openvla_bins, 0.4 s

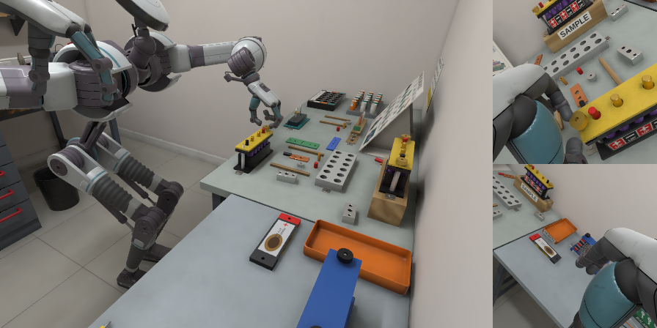R -303 -133 498, -1 87 49, 98 10 -16, 119, tips 21 -14 152, 30 130 154, 6 130 155. L 71 -143 1083, -1 87 49, -88 -25 42, 14, tips 24 -36 133, 25 -86 137, 9 -55 93. Base. Camera 1296, 2 -87 -49

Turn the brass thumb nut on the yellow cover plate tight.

128 128 128 128 128 128 255 128 128 128 128 128 128 128 128 128 135 138 111 128 128 128 24 128 128 128 128 130 127 128 128 128 128 128 128
